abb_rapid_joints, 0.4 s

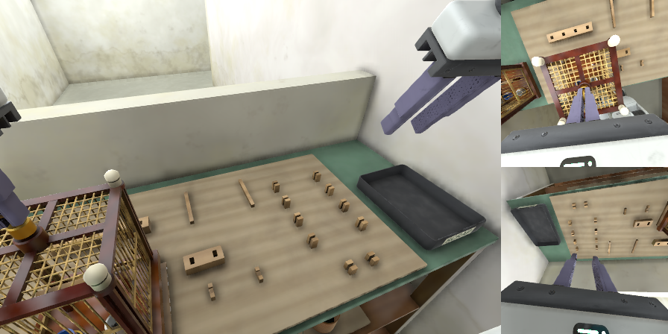R joints 133 83 -80 129 101 -115 64, 342 -385 428, 47 -16 -87, 34 94 0, 39. L joints 113 34 -88 89 109 -104 -133, 469 162 355, 1 0 -100, -18 -98 0, 5. Torso joints 406. Base. Head -25 37. Camera 149 -37 589, 72 -34 -60, -42 -91 0
T_ROB_R: MoveAbsJ [132.9,82.5,-80.1,128.9,100.7,-114.6,64.2], vmax, fine, tool0;
T_ROB_R: g_MoveTo 38.5;
T_ROB_L: MoveAbsJ [112.6,33.8,-88.5,89.0,108.8,-103.9,-132.5], vmax, fine, tool0;
T_ROB_L: g_MoveTo 4.6;
Set_torso [405.8];
Set_base [0.0,0.0,0.0];
Set_head [-24.9,37.1];

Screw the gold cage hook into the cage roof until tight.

T_ROB_R: MoveAbsJ [132.9,82.5,-80.1,128.9,100.7,-114.5,64.2], vmax, fine, tool0;
T_ROB_L: MoveAbsJ [112.3,33.8,-88.2,89.0,108.5,-104.0,-134.3], vmax, fine, tool0;
T_ROB_L: g_MoveTo 44.6;
